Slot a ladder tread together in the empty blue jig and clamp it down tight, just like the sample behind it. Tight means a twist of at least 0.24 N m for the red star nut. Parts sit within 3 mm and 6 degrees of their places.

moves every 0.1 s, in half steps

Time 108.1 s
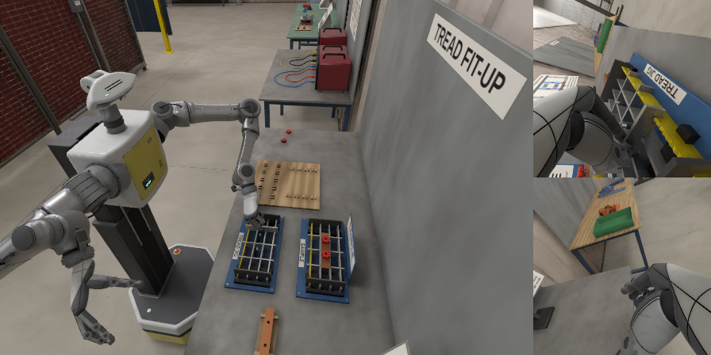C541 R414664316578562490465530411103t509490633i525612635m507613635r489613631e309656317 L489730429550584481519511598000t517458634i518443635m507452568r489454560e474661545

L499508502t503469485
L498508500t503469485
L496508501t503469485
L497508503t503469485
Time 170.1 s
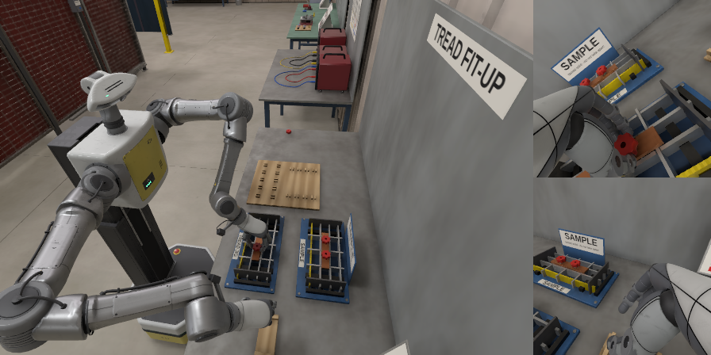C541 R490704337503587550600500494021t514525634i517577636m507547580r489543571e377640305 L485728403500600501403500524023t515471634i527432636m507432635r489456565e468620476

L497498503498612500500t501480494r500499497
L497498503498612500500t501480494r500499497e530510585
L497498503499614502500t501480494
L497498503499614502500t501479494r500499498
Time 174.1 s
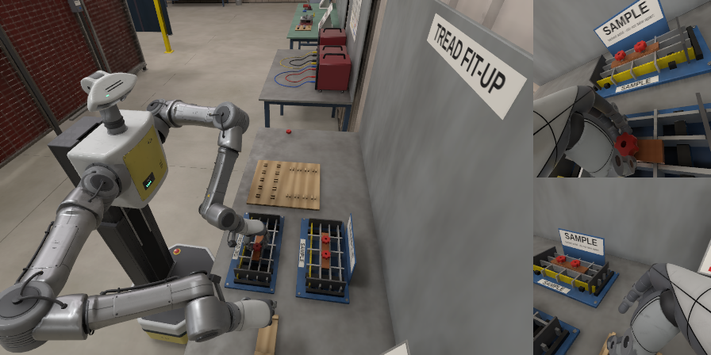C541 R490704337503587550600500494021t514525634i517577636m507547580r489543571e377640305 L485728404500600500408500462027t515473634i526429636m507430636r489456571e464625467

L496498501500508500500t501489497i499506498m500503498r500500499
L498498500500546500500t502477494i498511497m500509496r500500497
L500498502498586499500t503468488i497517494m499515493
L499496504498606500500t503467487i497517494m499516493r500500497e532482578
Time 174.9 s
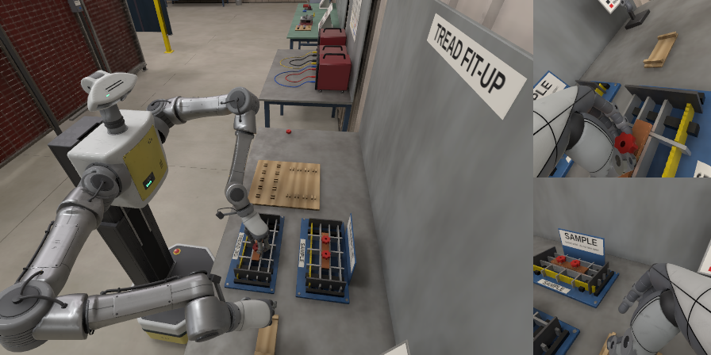C541 R490704337503587550600500494021t514525634i517577636m507547580r489543571e377640305 L485728403501600501435500576022t515469634i527431635m506431635r489456564e474622491

L499496502499612502500t503467487r500499497
L499496502499612502500t503467487r500499497
L499496502499612502500t503467487r500499498
L499496502498614500500t503467487r500499499
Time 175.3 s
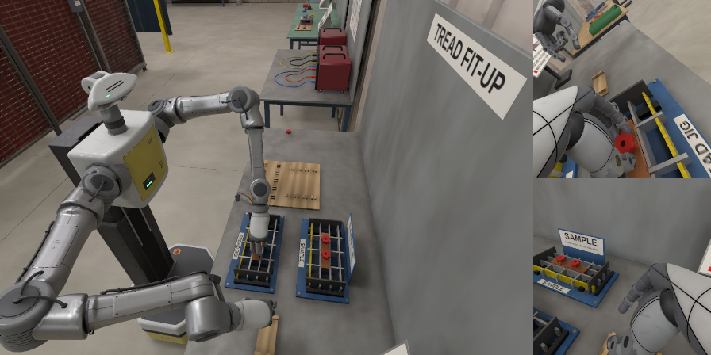C541 R490705337503587550600500494021t514525634i517577636m507547580r489543571e377640305 L485728403501600501513499599022t515469634i527431635m506431635r489455561e474621494

L499496502498612500500t503467487r500499499
L498496500499612502500t503467487e496562435
L498496499500614502500t503467487e496596437
L496496501502614500500t503467487e490616430
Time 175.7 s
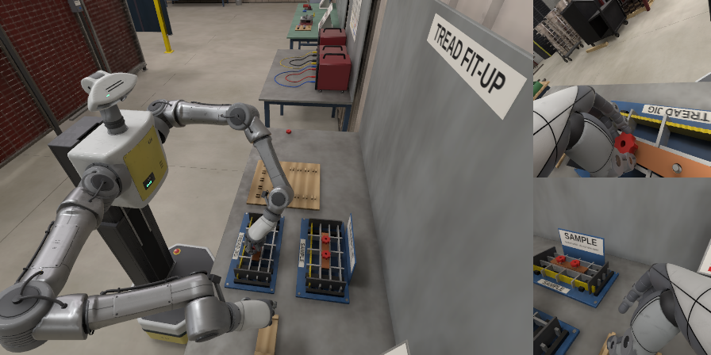C541 R490705337503587550600500494021t514525634i517577636m507547580r489543571e377640305 L485728403501600499583500556022t515469634i527431635m506431635r489454560e474632483

Re506504500 L496496501502604500500t502475491i497512496m500511495e479618425
L497496503502562501500t500491498i499504499m500504499
L497496503t500501500i501500500m500499500
Li501500500
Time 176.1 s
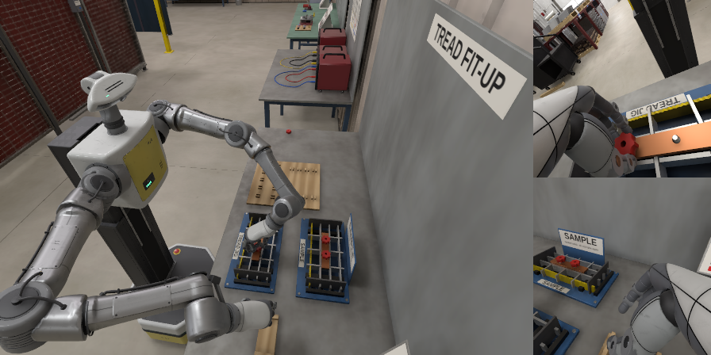C541 R490705337503587550600500494021t514525634i517577636m507547580r489543571e377640305 L485728403500600500598500522026t515472634i527430635m506430635r489454560e471646474

L497498505500498500500t500501500m500499500
L499500502500496500500i499499500m500499500
L499500502500488500500t500502500i500497500m500497500
L497498503500454500500t499506500i499493500m501493500r500501503
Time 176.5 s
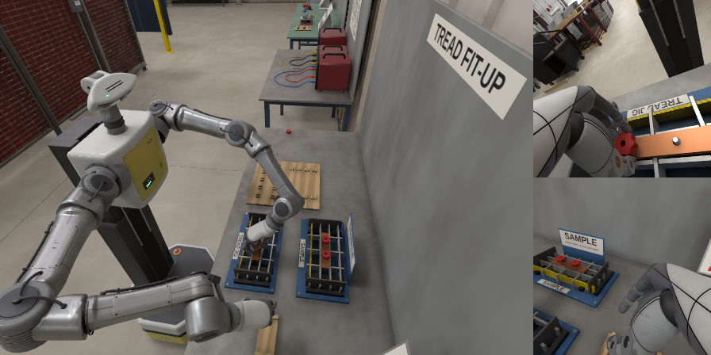C541 R490705337503587550600500494021t514525634i517577636m507547580r489543571e377640305 L485728403500600500595500530030t515473634i527428635m506427635r489454560e471646475

L497498503500420500500t499505500m501494500r500502506
L497496505500402500500t500502500m501497500r500503507
L497496505498396499500t500499500r500501506
L497494503498396499500r500500505
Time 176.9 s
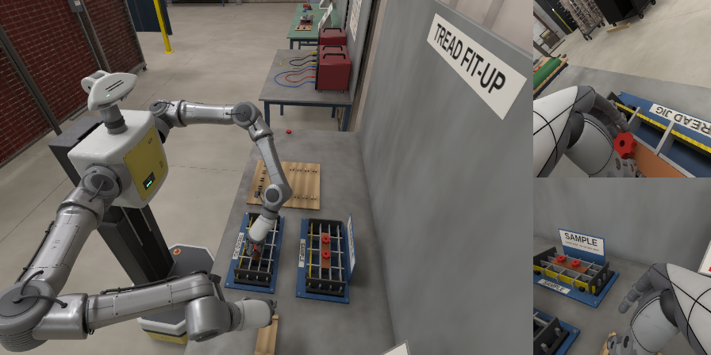C541 R490704337503587550600500494021t514525634i517577636m507547580r489543571e377640305 L485728403500600501552499586038t514476634i526422636m507423635r489457568e477636492

L499494502496404499500t500497500i499502500m500501500r500500504
L499496502496436499500t501494500i499505500m500505500
L497498503498472500500i500505500
L499498502t501495500i500505500m500505500
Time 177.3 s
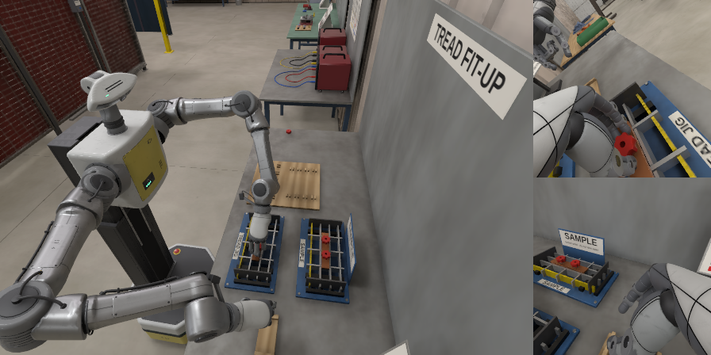C541 R490704337503587550600500494021t514525634i517577636m507547580r489543571e377640305 L485728403500600500515500599029t515472634i526427636m507427635r489457572e477628498

Lt500501500i500505500m500505500
Lt500501500i500505500m500505500
Lt501493498i500503499m500502499r500500499
Lt502479494i499509497m500508496r500500497
L499498504500504500500t503468489i498514495m499513494
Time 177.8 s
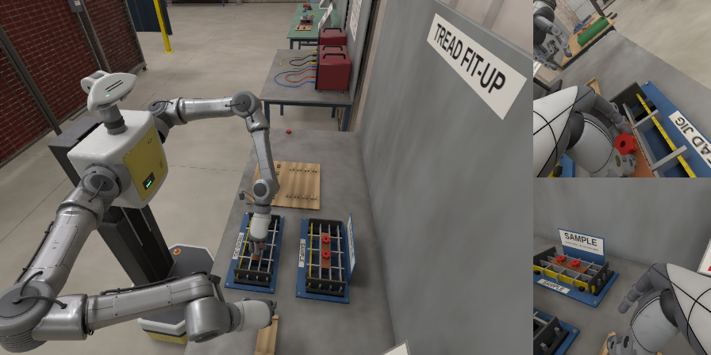C541 R490705337503587550600500494021t514525634i517577636m507547580r489543571e377640305 L485728403500600500515500599025t515471634i526430635m507430635r489457570e477628498

L499498502500514500500t503467487i497516494m499515493r500500497
L496498501500548498500t503468488i497517494m499516493r500500497
L498496500500584498500t503468488r500500497
L498498500500602500500t503468488r500500497
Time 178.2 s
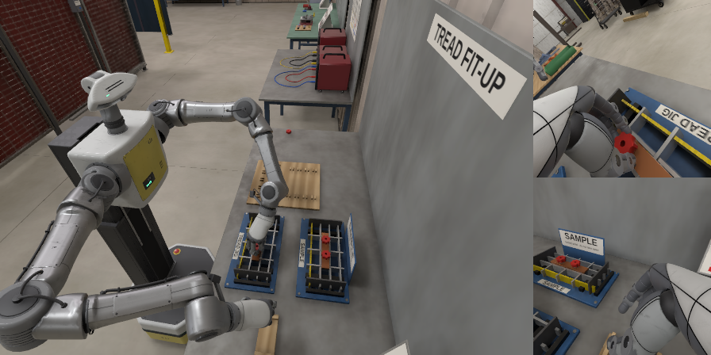C541 R490704337503587550600500494021t514525634i517577636m507547580r489543571e377640305 L485728403501600500556500583022t515469634i526430635m505431635r489457566e477634496

L498498500500606502500t503468487r500499497
L496498501500608500500t503467487m501514494r500499497
L495498503502600500500t503468487i497519493r500499497
L492496508502564500500t502468488i497521493m501510495
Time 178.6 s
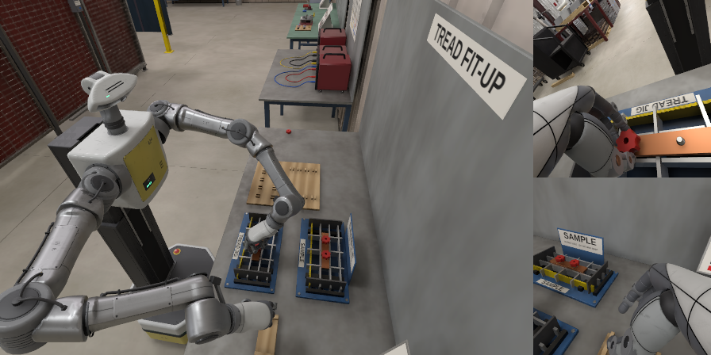C541 R490705336503586550600500494021t514525634i517577636m507547580r489543571e377640305 L486728402500600499597500526019t516468633i525428636m506437633r489455562e472647478

L491496513502526500500t502469488m500508496r500499498
Lt502469488m500505498
Lt502469488r500498499
L495496505500500500500t503468487i498519494m500508495
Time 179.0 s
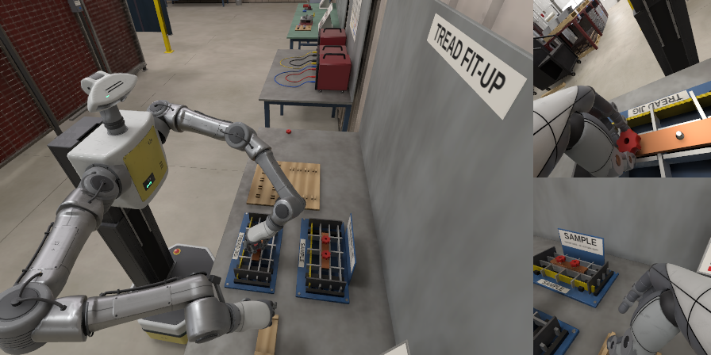C541 R490705337503587550600500494021t514525634i517577636m507547580r489543571e377640305 L486728402500600499598500521019t516468634i525428636m506437633r489454560e471648474

Lt503468487
Lt503469488m500507496
Lt503469487
L495496503500500500500t503469487m500505497
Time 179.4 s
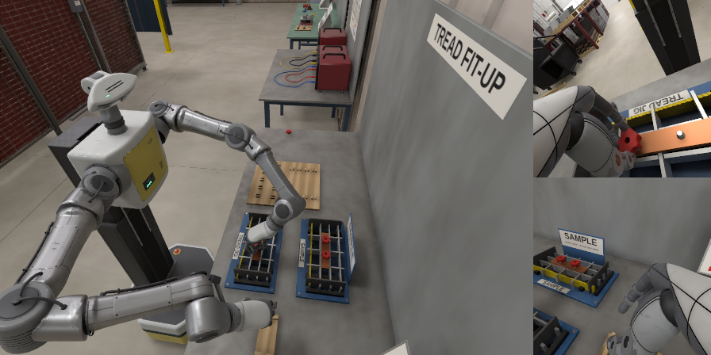C541 R490705337503587550600500494021t514525634i517577636m507547580r489543571e377640305 L486728401500600498598500522018t516467633i525428636m506439632r489453560e471649474

Lt503469487
L495496505t503469487i497520493m500504498
Lt503469488
L497496503500500500500t503470488
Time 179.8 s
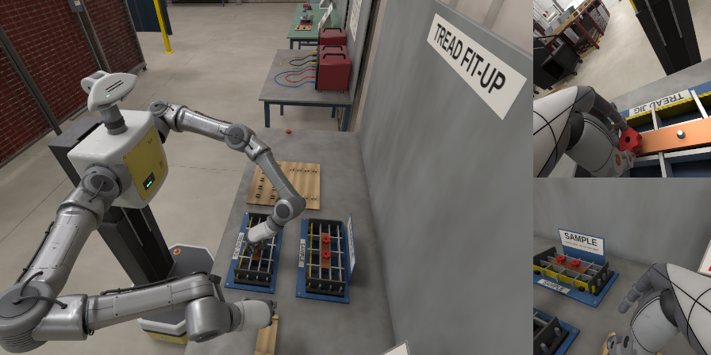C541 R490705337503587550600500494021t514525634i517577636m507547580r489543571e377640305 L486728401500600498597501522017t516466633i525427636m506439631r489453560e470649474

Lt503470488m500503499
Lt503470488i498521493
L495498503t503470488
Lt503470488
L494496508t501483494i499512497m500502499
L491498515504502499500t500498500i500501500m500499500
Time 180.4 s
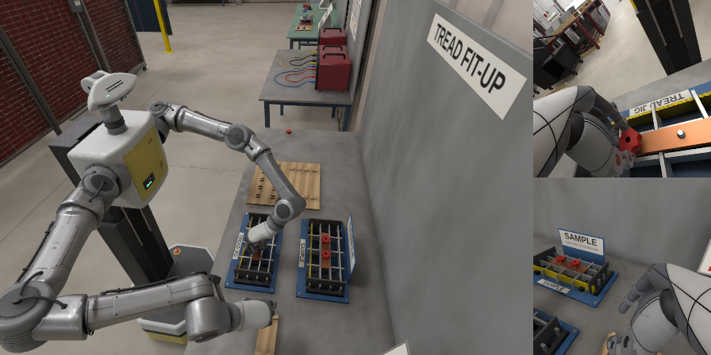C541 R490705337503587550600500494021t514525634i517577636m507547580r489543571e377640305 L486728401500600498597501523017t516467633i526427636m506440632r489453560e470649474

L490498517t500501500i500499500
L492498517504500499500m500499500
L494498516502498500500i499499500m500498500
L493498514500496500500t500499499i499499500
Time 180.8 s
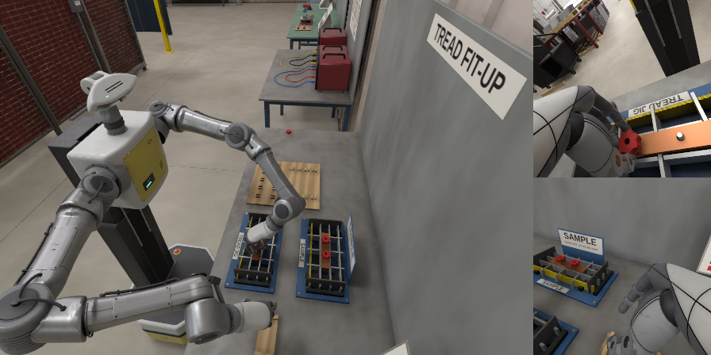C541 R490705336503586550600500494021t514525634i517577636m507547580r489543571e377640305 L485728402500600499597500523022t515470634i526426636m505438632r489453560e471648474

L493498514500476500500t500502499i500495499m501495500
L495500512502434500500t499506500i500494500m501487502r500502505
L496498509500402500500t499505500i500496500m502486502r500503507
L497496505498390500500i501500500m502488502r500503507
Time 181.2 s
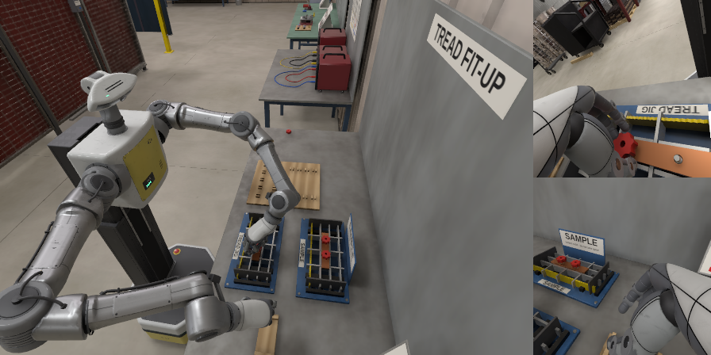C541 R490704337503587550600500494021t514525634i517577636m507547580r489543571e377640305 L485728404501600501579499561037t514476634i525420636m506425634r489455565e476642487

L499496502498406500500t501496501i501504500m501500502r500501507
L496496501498448500500i500506500m500503501
L496498501498480500500t501495500i500506500m500505500
Lt501495500i500506500m500506500
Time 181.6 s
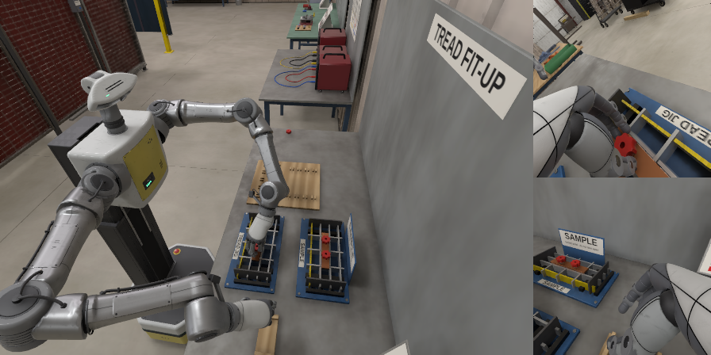C541 R490705337503587550600500494021t514525634i517577636m507547580r489543571e377640305 L485728403500600501545499589032t515473635i526426636m507424635r489456571e478635496

Lt500499500i500506500
Li500506500m500505500
Lt500498499i500502499m500501499
L499498502498502500500t501485496i499507497m499506497r500500498
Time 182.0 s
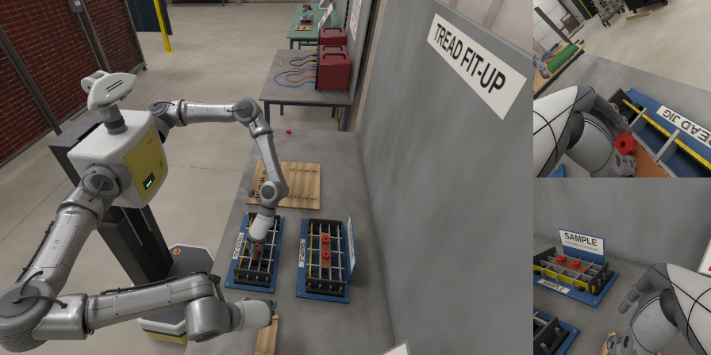C541 R490705337503587550600500494021t514525634i517577636m507547580r489543571e377640305 L485728403500600500545500589027t515473635i526430636m507429636r489456572e478635497

L499498502498506500500t503473491i498512495m499511495r500500497
L499496502500526500500t504465487i497517495m499516494r500500497
L498496500500564500500t504466487i497517495r500500497e491532447
L498496500500594500500t503467487r500500497
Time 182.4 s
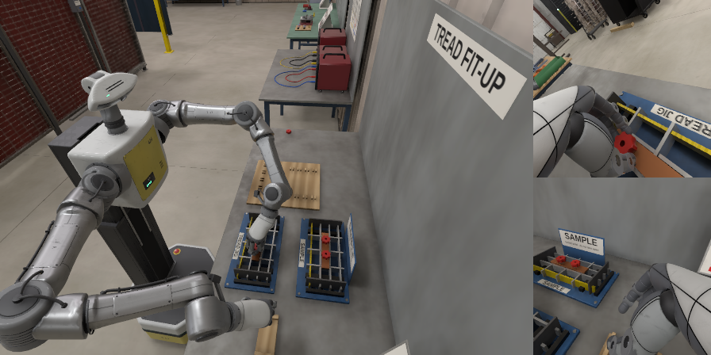C541 R490704337503587550600500494021t514525634i517577636m507547580r489543571e377640305 L485728404500600500564500577022t515469634i526430636m506430635r489456568e477639493

L496498501500606500500t503468488i497518494r500500497
L494498501502590500500t503468488i497520493m501513494r500500497
L491496506502548500500t503469488m501510495r500499497
L490496511502516500500t503468487i497522492m501507496r500499497
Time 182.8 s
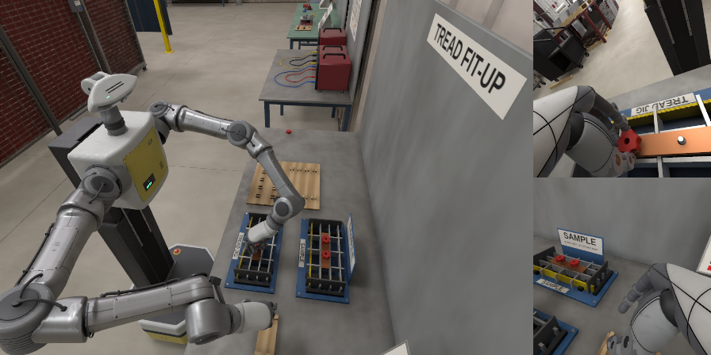C541 R490705336503586550600500494021t514525634i517577636m507547580r489543571e377640305 L486728402500600499595501530020t515468634i526429636m506437633r489456564e472648477

Lt503468487m500504498r500499497
Lt503468487i497519493m500507496
L495496505500500500500t503468487r500499499
Lt503468487r499498499
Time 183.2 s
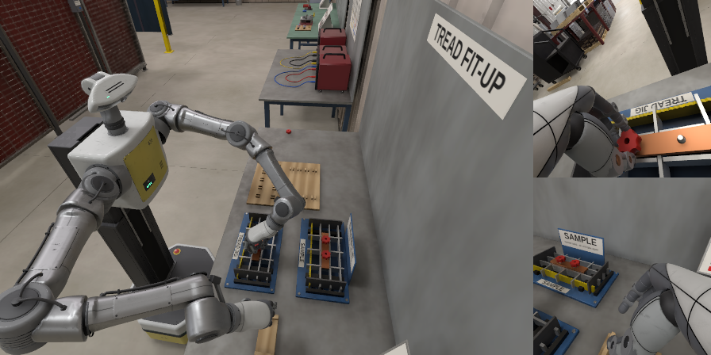C541 R490705337503587550600500494021t514525634i517577636m507547580r489543571e377640305 L486728401500600499596501528019t516468634i526428636m506437633r489455561e472648476

Lt503469487
Lt503469488
L497496503500500500500t503469488
Lt503469488
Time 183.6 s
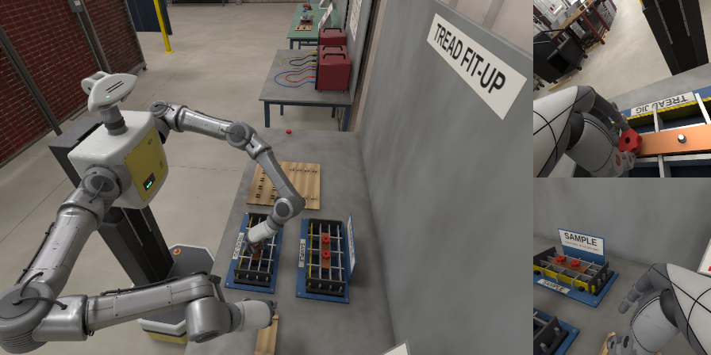C541 R490705337503587550600500494021t514525634i517577636m507547580r489543571e377640305 L486728401500600499596501528019t516468634i526428636m506438632r488453560e471649476

L495496505t503469487i497520493
Lt503470487m500504498
L497498503500500500500t503470487
Lt503470487
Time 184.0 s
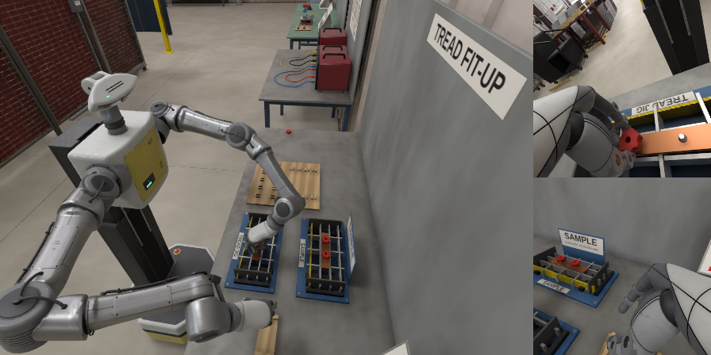C541 R490705337503587550600500494021t514525634i517577636m507547580r489543571e377640305 L486728401499600498596501528017t516466633i527428636m507439631r488453560e471649475

Lt503471488i496521493
Lt503471488
Lt502475491i496519494m500503499
Lt501489497i498508498m500501500
Lt500500499i501500500m500499500
Lt500500499i500499500
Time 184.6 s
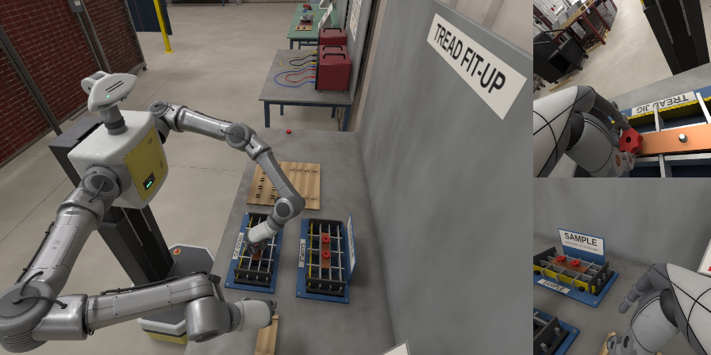C541 R490705337503587550600500494021t514525634i517577636m507547580r489543571e377640305 L486728401499600498596501528020t516468633i528427636m507439632r488453560e471649475

Lt500500499i500499500m500499500
Lt500499500i500499500m500498500
Lt500501500i500498500m500497500
Lt499505500i500495499m500491501r500501502
Lt499508501i499495500m500488503r501502506
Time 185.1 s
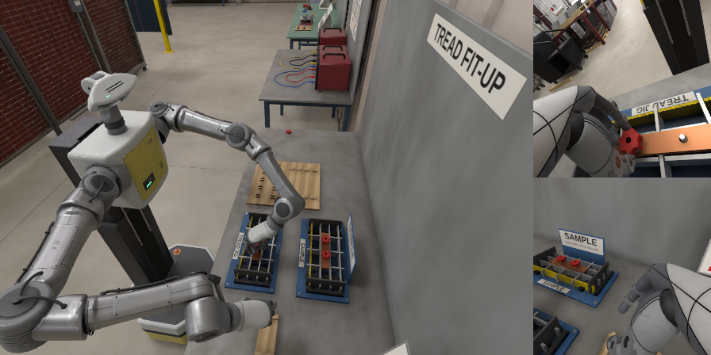C541 R490705337503587550600500494021t514525634i517577636m507547580r489543571e377640305 L486728401499600498596501528026t515471633i527424636m507434632r488453561e471649475

Lt499506501i499498500m500490503r501503507
Li499500500m500494502r500502507
Lm500497501r500501505
Lt500499500i499501500
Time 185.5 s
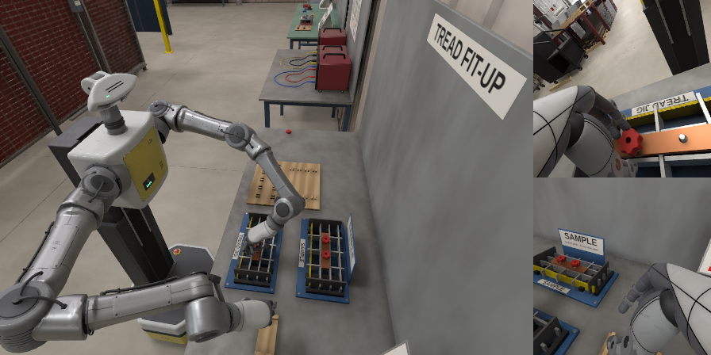C541 R490705337503587550600500494021t514525634i517577636m507547580r489543571e377640305 L486728401500600498596501528039t514477634i526422636m507423635r489457569e471649475

Lt500499500
Lr500500501
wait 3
L497496505504502499500
hold
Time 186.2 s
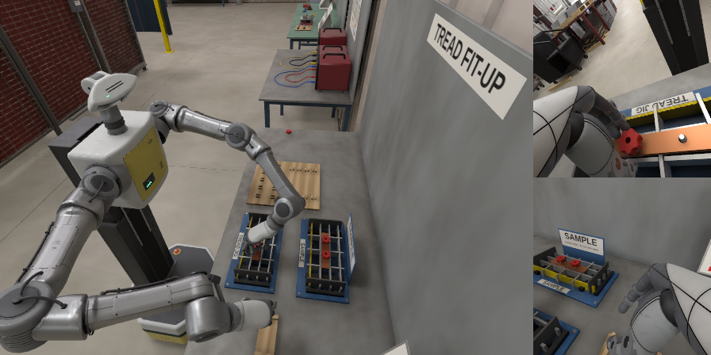C541 R490705337503587550600500494021t514525634i517577636m507547580r489543571e377640305 L486728401500600499596501528038t514476634i525422636m507423635r489457571e471649474

hold
hold
hold
L497496505
L495486512
